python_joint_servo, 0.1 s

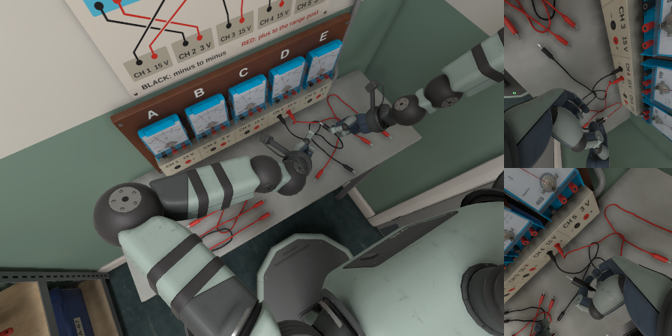R joints 130 39 0 132 -16 16 50, 416 -159 122, 24 90 -36, 39 -43 -81, 2, tips 15 28 90, 15 47 92, 6 38 52, -9 36 47. L joints 92 26 69 127 26 37 106, 411 -85 167, 48 -88 -6, -2 -8 100, 11, tips 14 -23 90, 15 -56 91, 5 -36 63, -9 -34 55. Torso joints 761. Base. Camera 195 201 762, 33 -18 -93, -49 -87 -1
right.servo_j([2.272, 0.674, -0.003, 2.310, -0.272, 0.282, 0.870])
right.gripper.move(0.002)
right.move_thumb(0.015, 0.028, 0.090)
right.move_index(0.015, 0.047, 0.092)
right.move_middle(0.006, 0.038, 0.052)
right.move_ring(-0.009, 0.036, 0.047)
left.servo_j([1.609, 0.458, 1.205, 2.224, 0.451, 0.644, 1.849])
left.gripper.move(0.011)
left.move_thumb(0.014, -0.023, 0.090)
left.move_index(0.015, -0.056, 0.091)
left.move_middle(0.005, -0.036, 0.063)
left.move_ring(-0.009, -0.034, 0.055)
torso.move(0.761)
base.move(0.000, 0.000, 0.000)

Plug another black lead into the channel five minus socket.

right.servo_j([2.233, 0.689, 0.021, 2.241, -0.244, 0.279, 1.121])
right.gripper.move(0.000)
right.move_thumb(0.016, 0.038, 0.086)
right.move_index(0.017, 0.038, 0.086)
right.move_middle(0.006, 0.038, 0.053)
left.move_index(0.014, -0.056, 0.091)
left.move_ring(-0.009, -0.034, 0.056)
